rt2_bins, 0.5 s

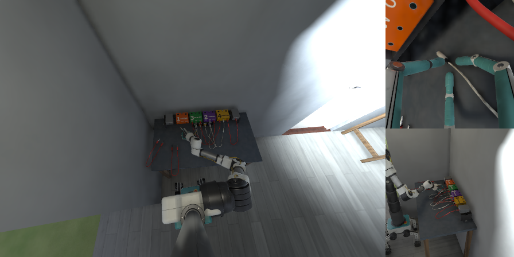R 641 -11 17, 73 32 -60, -55 -25 -80, 23, tips 0 -17 200, 16 9 199, -16 9 199. Base. Camera 39 -16 1188, 47 -7 -88, -15 -99 0

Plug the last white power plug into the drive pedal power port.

0 144 136 124 125 134 141 219 128 128 128 128 127 128 128 128 128 128 128 128
